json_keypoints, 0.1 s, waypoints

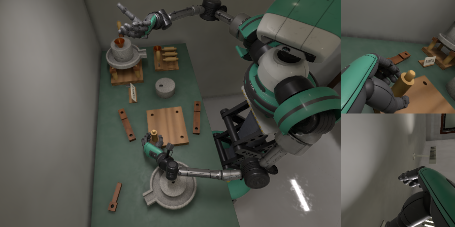R 599 -185 582, 76 10 64, 2 98 -18, 96, tips 15 -12 123, 21 106 124, 4 106 125, -13 107 122, -28 104 102. L 547 17 86, -25 -86 -44, -95 29 -4, 36, tips 15 -21 125, 21 -72 125, 4 -72 125, -12 -73 122, -28 -75 110. Base. Camera 548 490 976, -10 -55 -83, -98 17 0
{"right": {"points": [507.7, -197.2, 505.2, 598.2, -242.0, 592.2, 600.0, -127.8, 571.9], "thumb": [15.0, -12.1, 123.1], "index": [21.1, 105.7, 124.2], "middle": [4.0, 106.3, 125.3], "ring": [-12.5, 106.7, 121.6], "little": [-28.2, 104.4, 102.2]}, "left": {"points": [576.5, 120.3, 139.1, 520.0, 25.0, 85.1, 573.5, 8.5, 87.3], "thumb": [14.9, -21.2, 124.7], "index": [20.8, -72.4, 125.4], "middle": [3.9, -71.9, 124.8], "ring": [-12.4, -72.6, 121.6], "little": [-27.9, -75.0, 109.5]}, "base": [0.0, 0.0, 0.000]}

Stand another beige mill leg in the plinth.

{"right": {"points": [511.6, -181.7, 508.6, 630.7, -241.3, 502.8, 632.5, -125.8, 513.1], "thumb": [14.9, -12.0, 123.1], "ring": [-12.6, 106.7, 121.6]}, "left": {"points": [575.9, 120.2, 139.3, 519.9, 24.8, 85.3, 572.4, 8.6, 87.5], "thumb": [14.7, -21.3, 124.7], "index": [20.8, -72.3, 125.4], "middle": [3.9, -71.8, 124.8], "ring": [-12.4, -72.7, 121.6], "little": [-27.9, -75.5, 109.5]}}
